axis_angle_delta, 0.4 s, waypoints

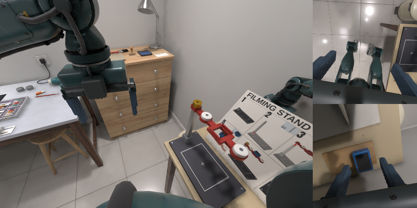R 406 -630 885, 12 5 -99, 98 16 13, 58. L 349 45 1126, 0 0 -100, 0 -100 0, 110. Base. Camera 112 -19 1337, 75 -17 -64, -22 -97 0

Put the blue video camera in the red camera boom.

right position: 0.1 -0.9 -2.9; rotation: -0.22 0.96 0.19 2.7
left position: 0.0 0.0 0.0
base: 0.0 0.0 0.0
